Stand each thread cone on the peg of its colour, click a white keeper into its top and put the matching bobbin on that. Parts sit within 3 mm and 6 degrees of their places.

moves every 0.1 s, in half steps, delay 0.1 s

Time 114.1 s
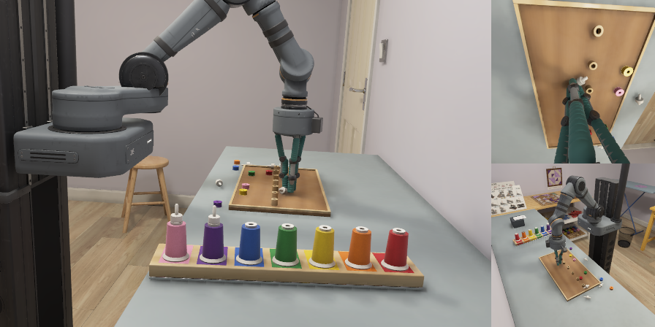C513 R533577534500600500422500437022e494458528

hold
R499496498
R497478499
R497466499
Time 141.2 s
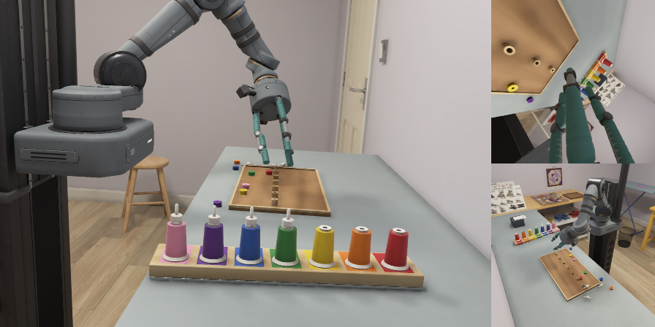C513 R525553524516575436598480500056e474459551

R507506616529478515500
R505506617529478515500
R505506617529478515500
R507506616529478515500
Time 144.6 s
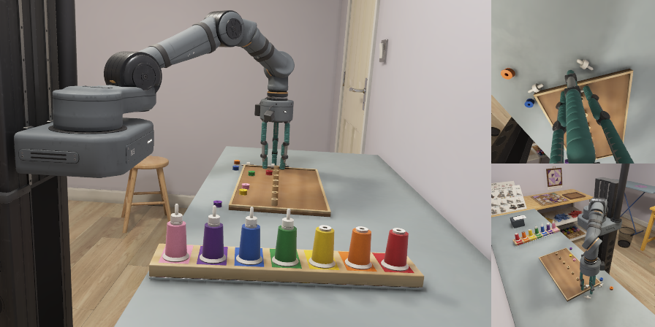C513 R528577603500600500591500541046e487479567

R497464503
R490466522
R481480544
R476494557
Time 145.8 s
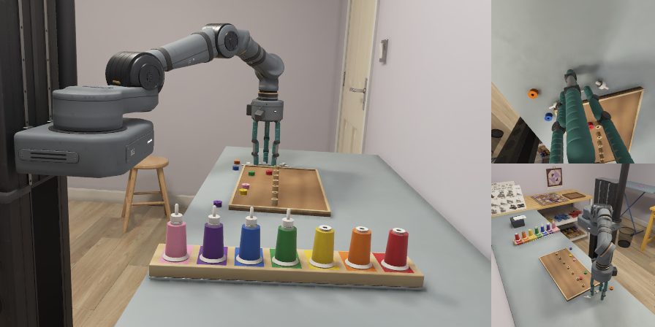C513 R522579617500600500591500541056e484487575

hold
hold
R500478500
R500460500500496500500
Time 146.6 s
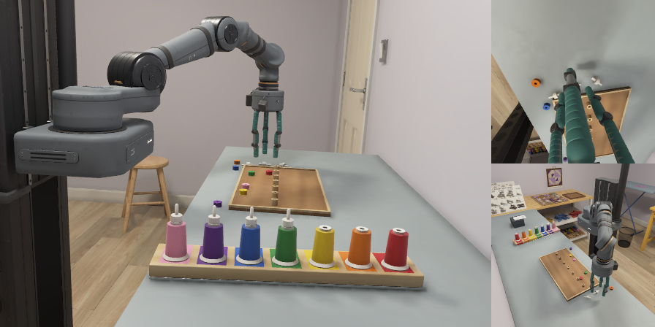C513 R522570617500600500582500557052e484482573

R507486486500466500500
R505496482500466500500
R507508486498468501500
R504514494498472501500
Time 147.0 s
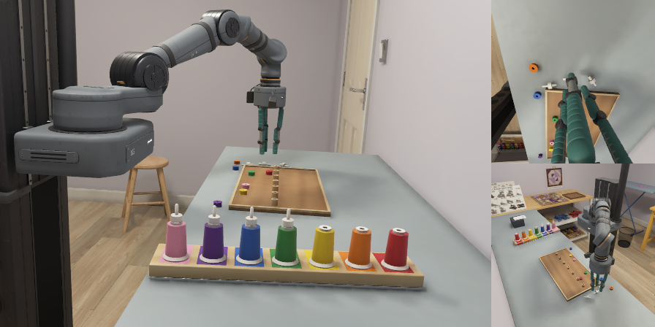C513 R523569613500600500565500576034e485479571

R501518497500482500500
R499518498500490500500
hold
hold
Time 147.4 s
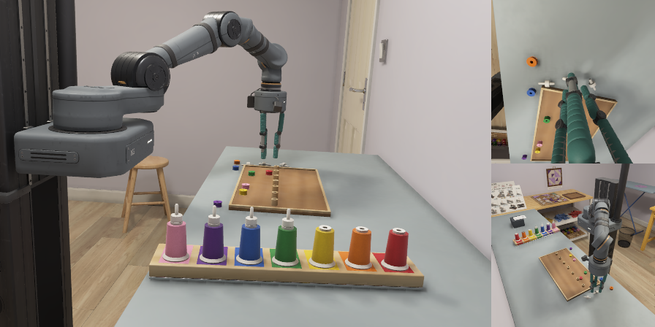C513 R523572613500600500558500582034e486480571

hold
R500502500
hold
hold
hold
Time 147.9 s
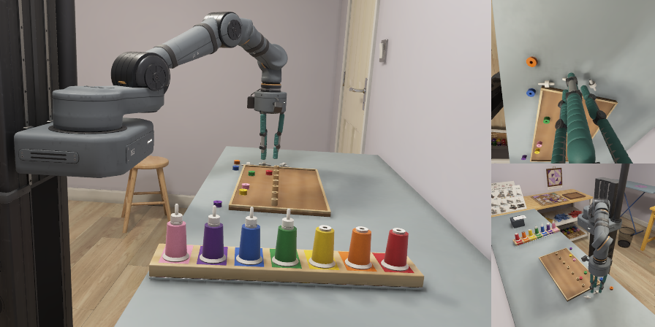C513 R523572613500600500558500581034e486480571

R499516498
R501534497e497514503
R502538499e498518505
R501526502502500499500e498512505
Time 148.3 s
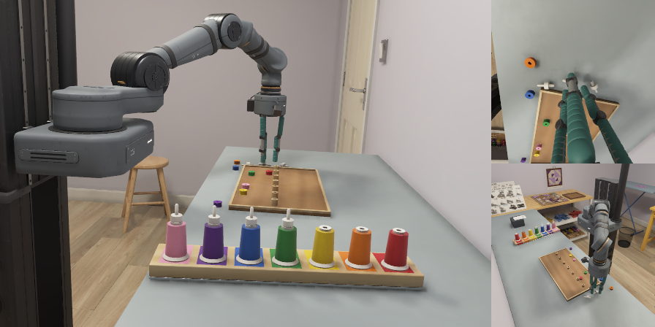C513 R523578613500600500558500581034e486483572

R500514500
hold
hold
R500498500500500500466
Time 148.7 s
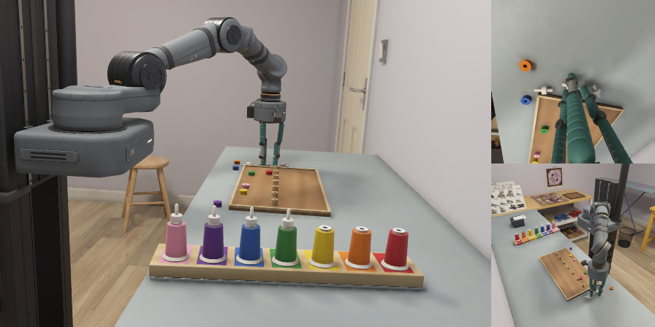C513 R523579613500600501558499581034e486483572

hold
R500500500
hold
hold
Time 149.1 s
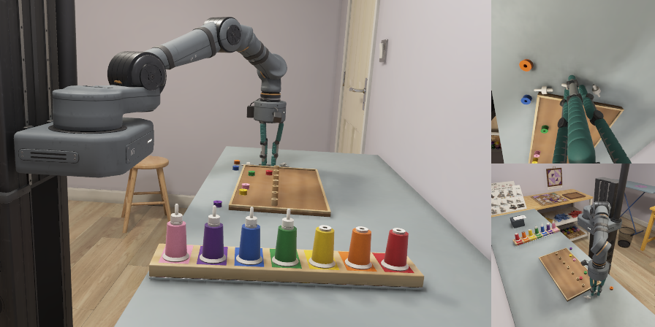C513 R523579613500600501558500581022e486483572

hold
hold
hold
hold
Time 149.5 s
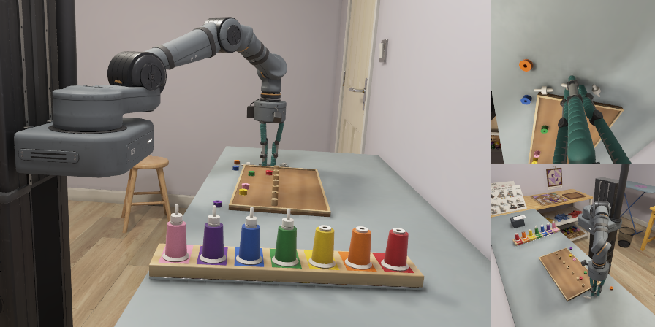C513 R523579613500600501558499581021e486483572

hold
R500480500
R501456497498502501500
R501430482495504502500
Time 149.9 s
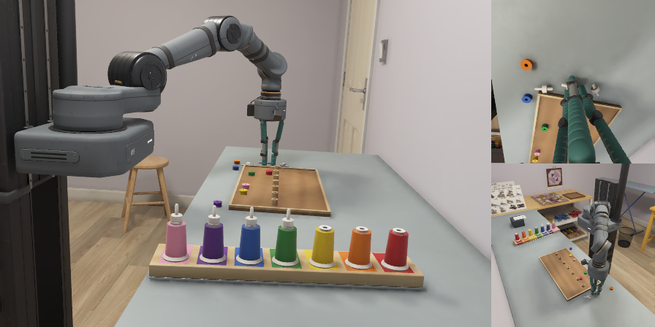C513 R523573612500600500559500581021e485481572

R501418464491508504500
R501420440485514507500
R502432418477520508500
R502446404471522509500
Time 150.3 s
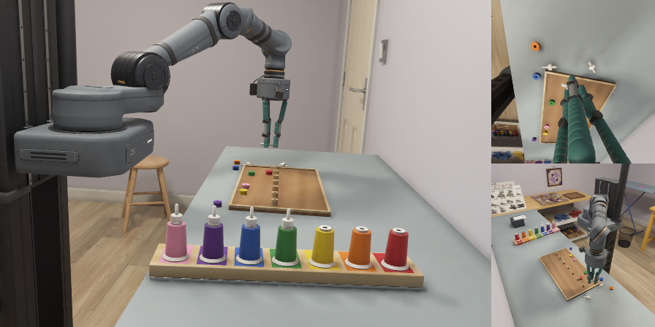C513 R524558601496599491566509575021e486473566

R504460397468524508500
R503470391468524506500
R503476386469522505500
R505482386469520503500
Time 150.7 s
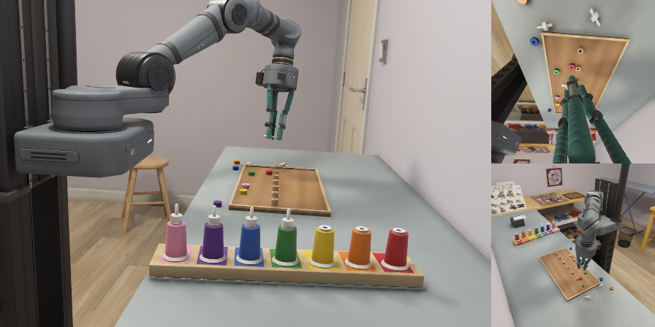C513 R525550579489595471576527559021e490470561

R505488386468520502500e513496481
R505492386466520498500
R504494388465520496500
R506496387466518493500
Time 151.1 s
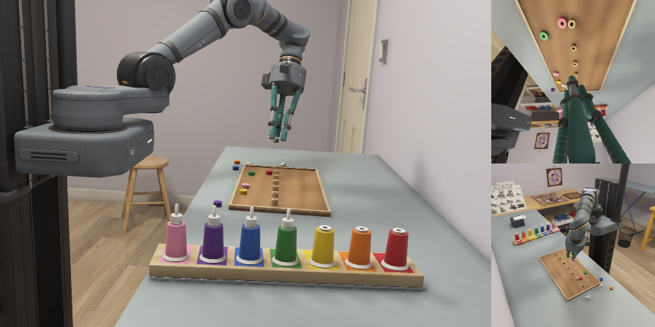C513 R526548555485586452584537540021e492468556

R507498385468516493500
R507496385466514489500
R508496387467514486500
R508498387468514484500
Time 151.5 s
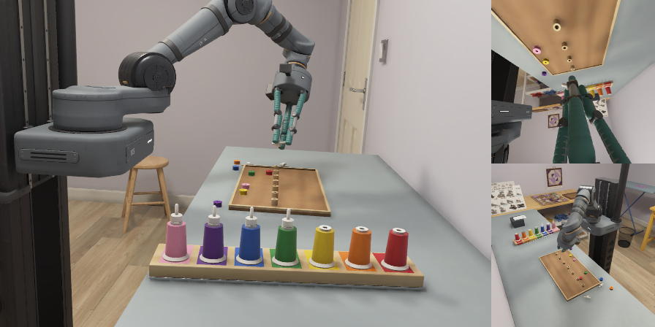C513 R528547528485573434591536519021e494466550

R508498388468514484500
R507496389468512482500e508502479
R507496391469510479500e506506480
R506496394470508478500
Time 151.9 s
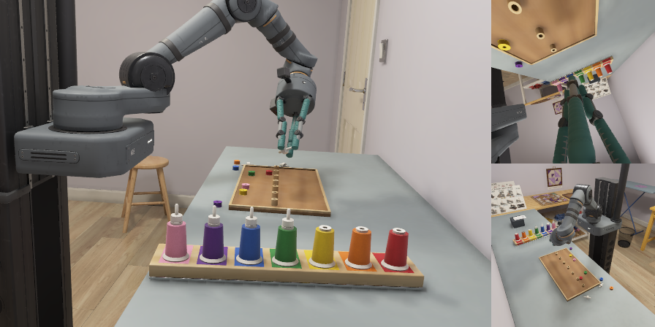C513 R529546504488558420597525503021e496465545

R507496396471508476500
R507498396473508475500
R506498398473508475500
R507498400472506473500
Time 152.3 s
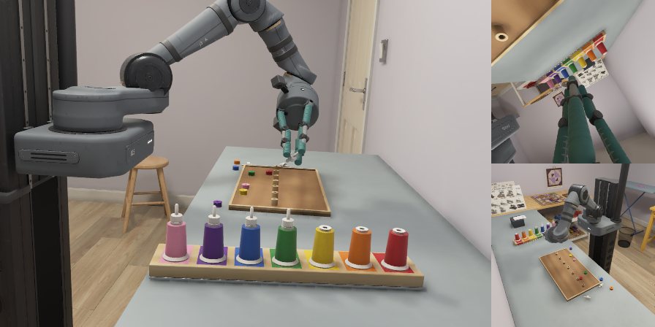C513 R530545485491545411599509495021e500467539

R508498402474504472500
R507498404474504472500
R505498405476504471500e527530459
R506498407476504471500e526534455
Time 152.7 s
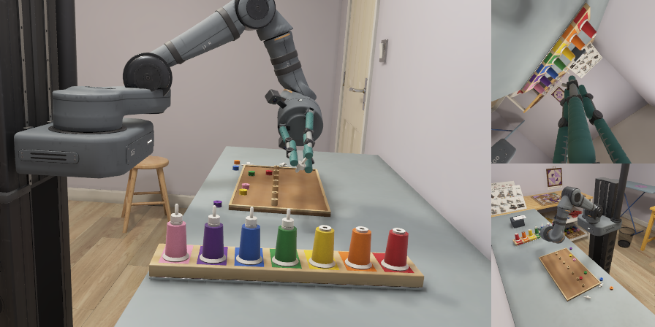C513 R532545462496527404598485491021e506472530

R507496409476502471500
R507498409476502471500
R506498407478502471500
R507500404478500471500
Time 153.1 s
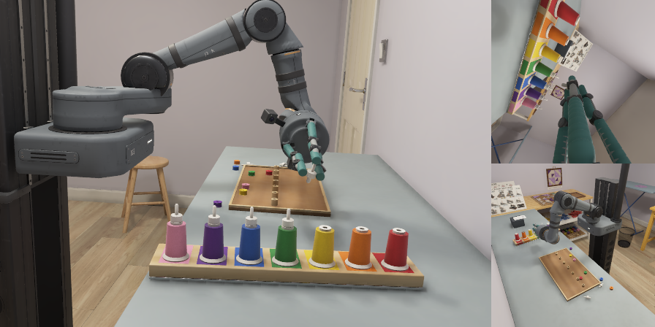C513 R533544445498513401594465493021e513479518

R506502403479500472500
R506512407484500479500
R505522419490498487500
R502526451
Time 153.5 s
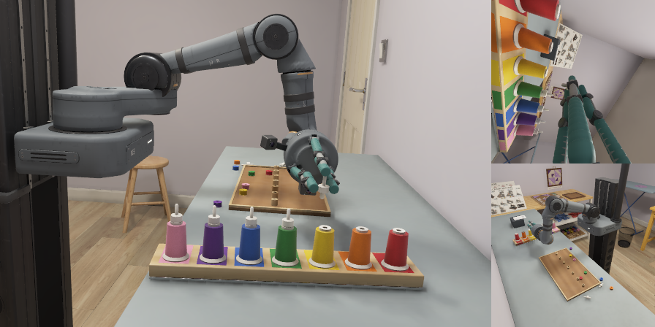C513 R535546425499501400587450499021e519489502

R500526480
R499516498500500500500
R501506502
hold
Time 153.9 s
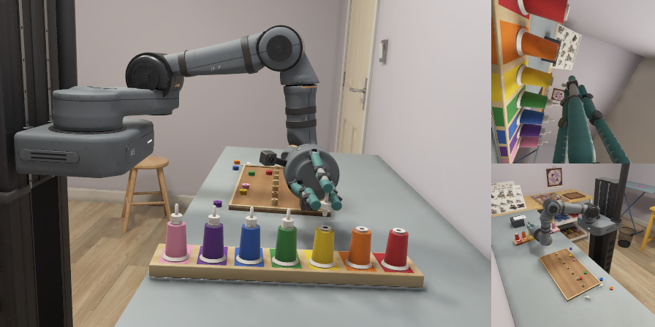C513 R535550423499500400586450499021e521492500

R500500500
hold
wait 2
R501510502
R502518504
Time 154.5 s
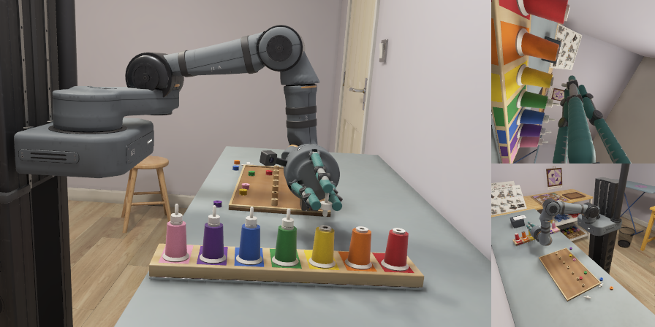C513 R535550423499500400586450499021e521493500

R501520502
R500518500
R500516500
R503514501
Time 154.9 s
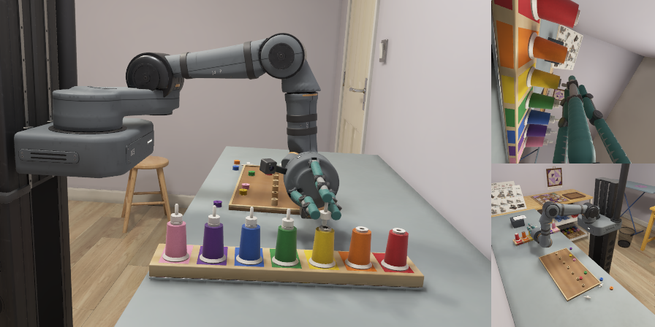C513 R535554423499500400586450499021e522497500

hold
R500504500
hold
hold
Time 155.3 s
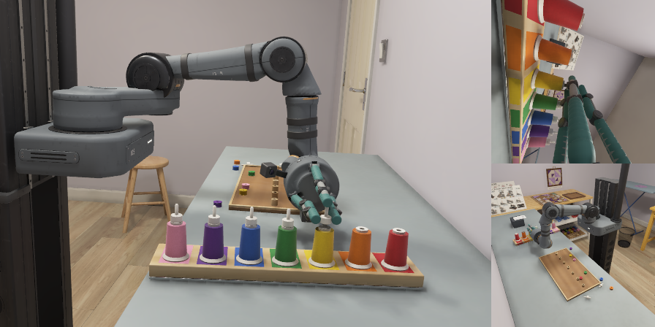C513 R535555423499500400586450499021e522498500

R500508500
R500518500
R500518500
R500516500
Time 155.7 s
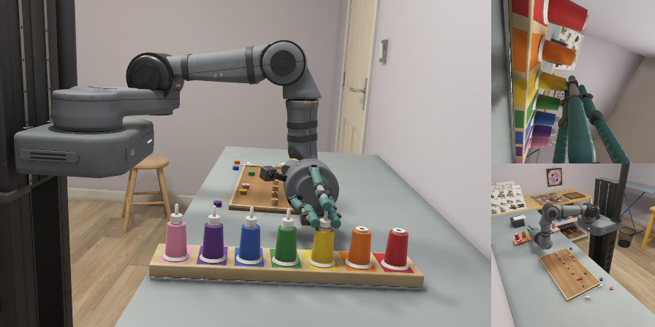C513 R535557423499499400586449500021e523500500

R500520500
R500524500
R500526500
Re495506502
